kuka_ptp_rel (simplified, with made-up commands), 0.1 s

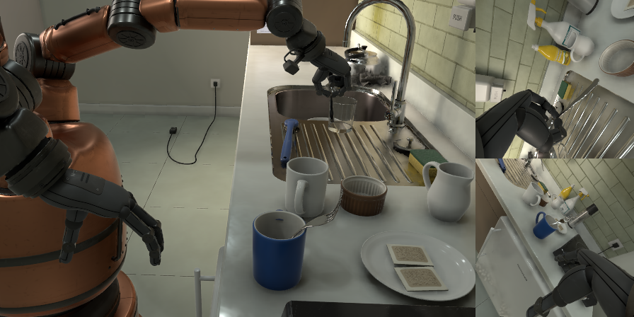R joints 23 0 -47 118 47 40 -108, 243 -511 143, 0 0 -100, 100 0 0, 81, tips 13 -10 103, 18 89 104, 3 90 105, -11 90 102. L joints -50 81 -70 40 27 50 2, 670 -91 185, 12 34 -93, -97 23 -4, 0, tips 15 -31 91, 16 -45 92, 6 -37 56, -9 -35 50. Torso joints 134. Camera 319 -923 446, 16 89 -42, 99 -17 1

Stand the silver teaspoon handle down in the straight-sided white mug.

R: PTP_REL {A1 0.03, A2 0.07, A3 -0.04, A4 -0.01, A5 0.12, A6 0.04, A7 -0.13}
L: PTP_REL {A1 -2.35, A2 -0.21, A3 -0.54, A4 3.14, A5 0.89, A6 -2.72, A7 -4.00}
